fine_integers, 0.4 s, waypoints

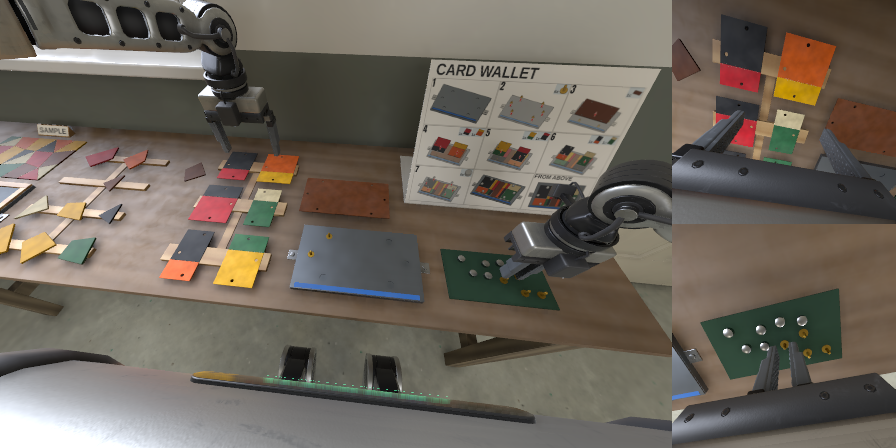R 319 -310 41, 0 0 -100, -2 -100 0, 15. L 532 240 124, 0 0 -100, -1 -100 0, 106. Base. Head 5 54. Camera 113 7 434, 59 6 -81, 10 -100 0
31858,-30986,4112,-31410,274,38,1534,53192,24041,12399,31403,-231,-62,10600,0,0,0,952,9426

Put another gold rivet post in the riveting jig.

31985,-30959,2296,-31411,275,31,1534,53193,24037,12395,31403,-233,-63,10600,-4,-6,-4,933,9416
